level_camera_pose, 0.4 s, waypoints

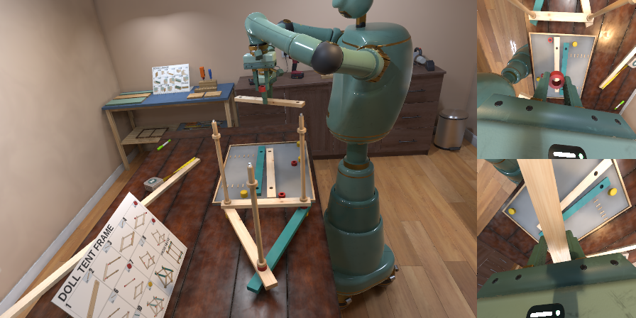R 78 471 1401, 0 100 0, -56 0 -83, 37. L 48 337 1156, 1 100 0, -95 1 30, 27. Base. Camera 825, -6 48 88, 99 12 0
R520618600500600500444500417037 L512584539501600500405501530027 B500500500

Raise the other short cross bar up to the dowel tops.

R514590605500600500488500401027 L505584527500600500404500528001 B500501500
